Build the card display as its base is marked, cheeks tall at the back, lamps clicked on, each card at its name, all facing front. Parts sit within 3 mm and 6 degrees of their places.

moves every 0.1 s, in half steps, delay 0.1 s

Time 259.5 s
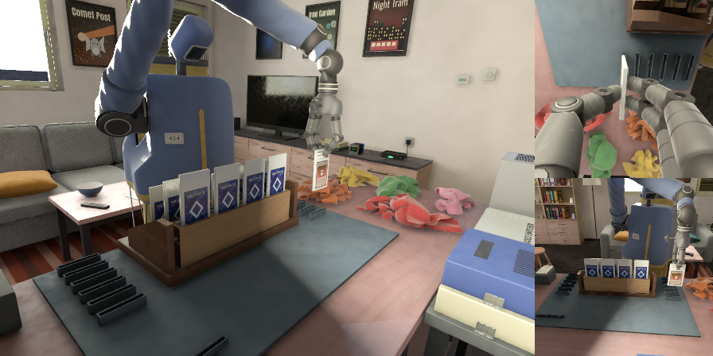C516 R547542502500600500430500571001t500487676i515511678m485511678e437424480

R460380476500544500500
R447392466501558502500
R438416458501568502500
R432438455500574503500e438488468
R431458453501578504500e440496461
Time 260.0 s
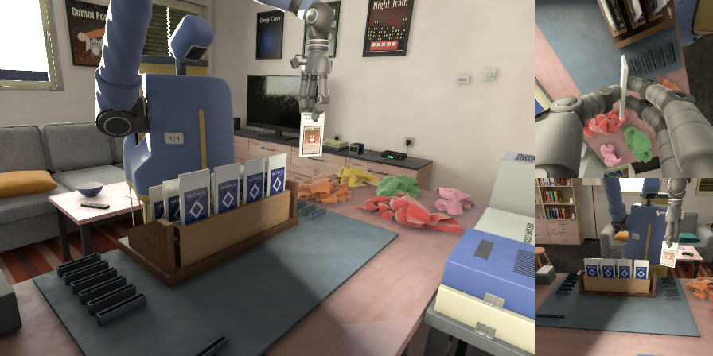C516 R533517493501600501474500597001t500487676i515511678m485511678e419417476

R432466455503578503500e441500455
R431470453501578502500
R429470454500578503500e433494472
R429470454500578503500e429486488
R431468456500578503500e428486491
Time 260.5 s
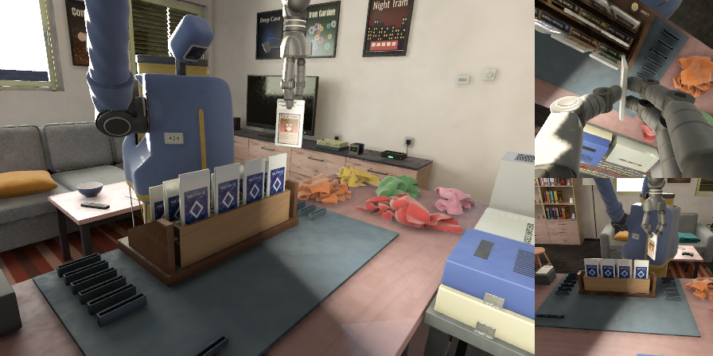C516 R515509480501600501543498590001t500487676i515511678m485511678e400416467

R432466455500578500500e425482499
R432468455500576500500e428488497
R432466455500576500500e427484508
R432468455501578502500e431486507
R433468456501578502500e434492502
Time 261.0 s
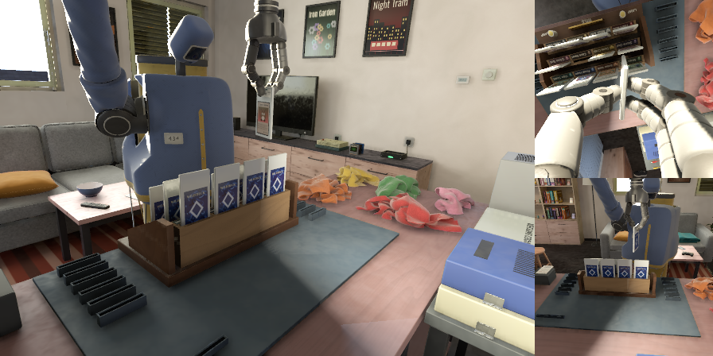C516 R496501468503600501591497541001t500487676i515511678m485511678e380412467

R433468456500578500500e433488513
R432468455498576501500e435488514
R431470456498576501500e437486520
R432490457498578501500e438494512
R435514458498576501500e441510491
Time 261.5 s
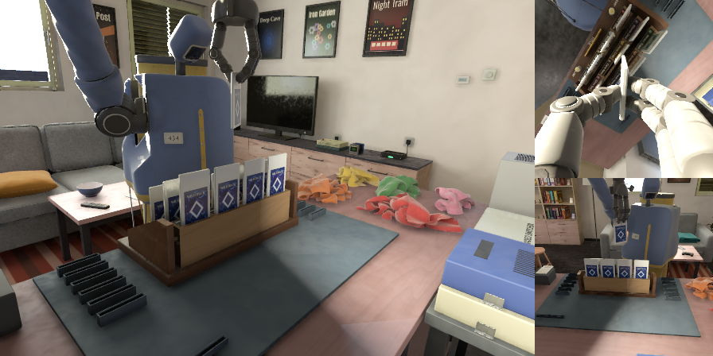C516 R478495455504600499596496472001t500487676i515511678m485511678e362409469

R443552461500566500500e448532455
R454588468500554500500e457548432
R469614481498536501500e475554425
R484622493498520501500e490556428
R494626499498510501500e501554432
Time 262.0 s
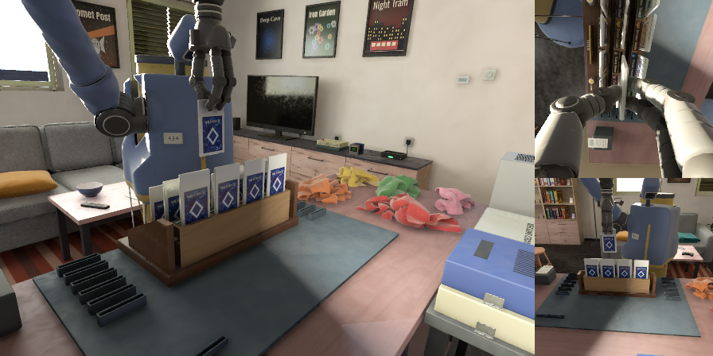C516 R467518447503600497576496435001t500487676i515511678m485511678e353421454

R498624501e508554434
R500612503e511550440
R500596503e510548448
R501568504e507548451
R501544504
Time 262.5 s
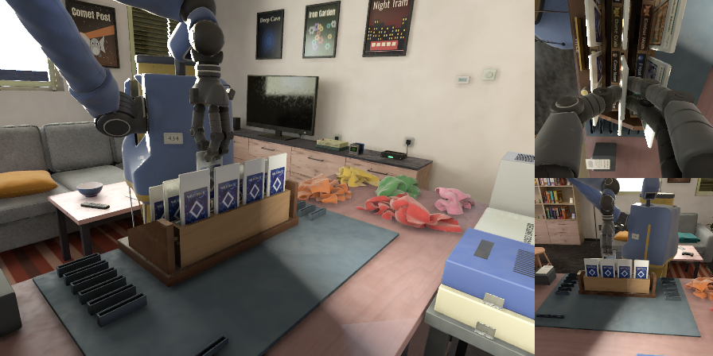C516 R467545447502600497575496434001t500487676i515511678m485511678e357433440

R500520503
hold
hold
hold
hold
hold
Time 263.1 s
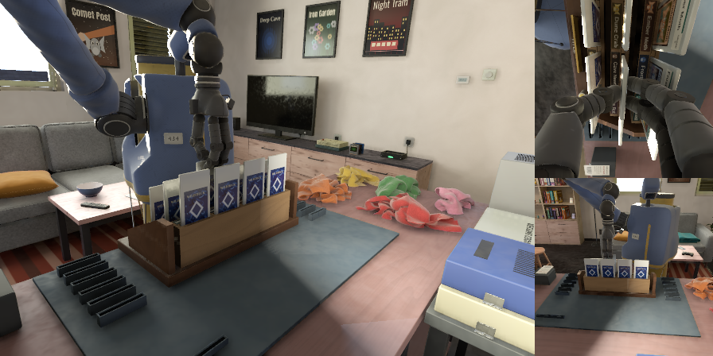C516 R467548447503600497575496434001t500487676i515511678m485511678e357435438

R503498503
R504498505
hold
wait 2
R501500502
R501504502500498500500
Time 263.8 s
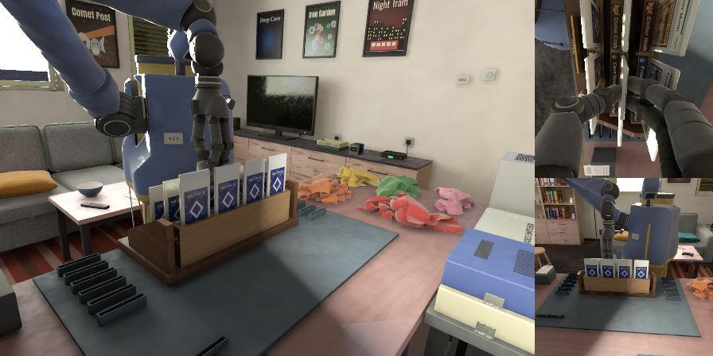C516 R467548447503600497575496434001t500487676i515511678m485511678e358435438

R501508502
R501510502500498500500
R501510504
R501508504
R501508504
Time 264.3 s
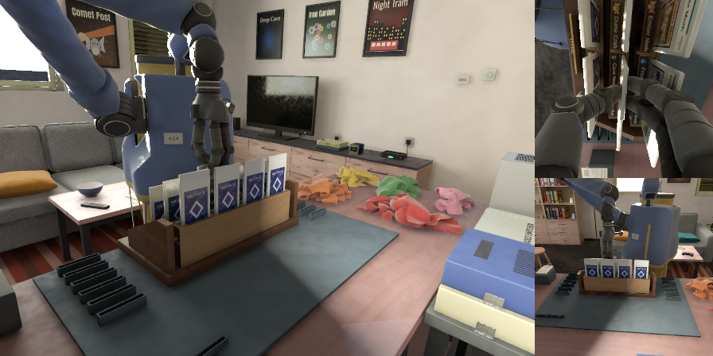C516 R467551447503600497576496435001t500487676i515511678m485511678e359437436

R501510502
R501510502
R501510502
R501510504
R501510504i500486494
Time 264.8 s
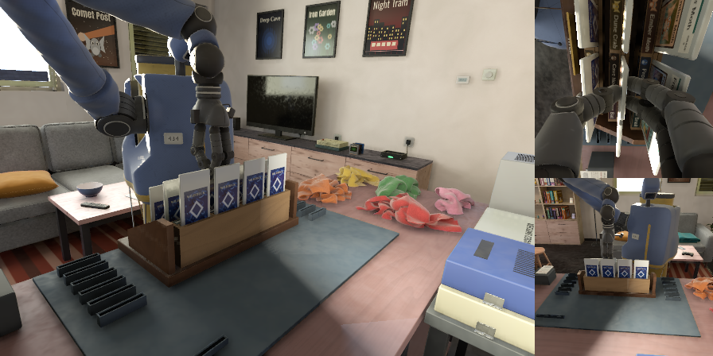C516 R467555447503600497576496435001t500487676i515511678m485511678e360439435

R500508503
hold
hold
R503498503
hold
hold
